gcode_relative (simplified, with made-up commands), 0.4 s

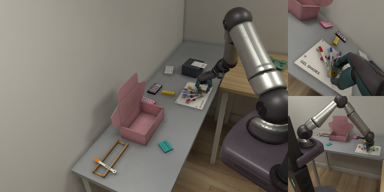R 508 -295 45, 0 0 -100, 93 38 0, 17, tips 13 29 124, 25 62 126, 6 60 124, -9 40 58, -21 40 53. Base. Camera -85 689 840, 60 -53 -59, -69 -72 -5

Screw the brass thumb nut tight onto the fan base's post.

G91 G1 X-2.5 Y0.8 Z-0.9 A-0.1 B0.4 C-42.9 S2.2
M100 (ring) -0.9 0.6 -0.8
M100 (little) -0.3 0.9 -1.0
